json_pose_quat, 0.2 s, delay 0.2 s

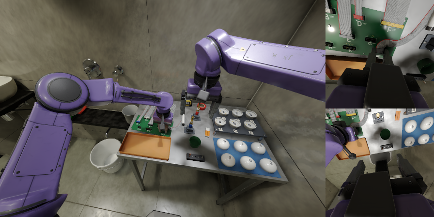R 455 -64 262, 0 0 -100, 0 -100 0, 94. L 532 71 31, 0 0 -100, -9 -100 0, 24. Camera 133 13 558, 73 11 -67, 15 -99 0
{"right": {"position": [0.455, -0.064, 0.262], "rotation": [0.000, -1.000, 0.000, 0.000], "gripper": 0.094}, "left": {"position": [0.532, 0.071, 0.031], "rotation": [0.002, 0.999, -0.043, -0.002], "gripper": 0.024}}

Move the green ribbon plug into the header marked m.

{"left": {"rotation": [0.001, 0.999, -0.043, 0.002], "gripper": 0.039}}
